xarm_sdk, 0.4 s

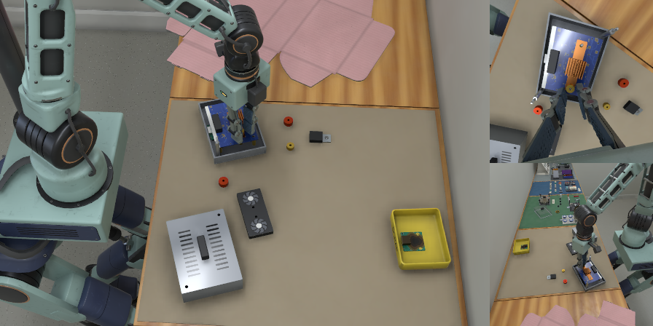R 353 135 61, 0 0 -100, 68 74 0, 22. Base. Camera 417 -712 1176, -4 56 -82, 100 6 -1
arm.set_servo_cartesian([353.4, 134.9, 60.7, -179.8, 0.0, 137.4])
arm.set_gripper_position(133)
base.move(0.0, 0.0, 0.0)

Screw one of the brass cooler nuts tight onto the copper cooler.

arm.set_servo_cartesian([354.4, 136.1, 60.7, -180.2, 0.0, 146.1])
arm.set_gripper_position(89)
base.move(-0.2, 0.0, 0.0)
